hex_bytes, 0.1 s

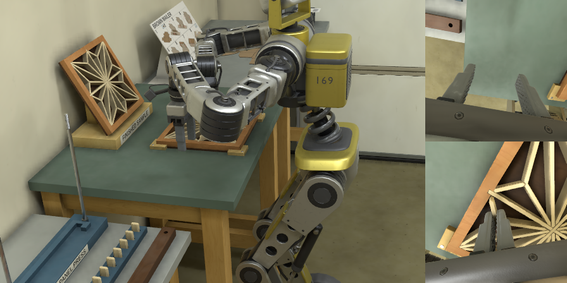R -61 774 1674, -3 100 -2, -48 0 88, 5. L -111 689 1451, 0 100 0, 32 0 95, 60. Base. Camera 815, -3 43 90, 100 6 0

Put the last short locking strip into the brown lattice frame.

80680880C7F77E3821FFF800800800800800800736800800800
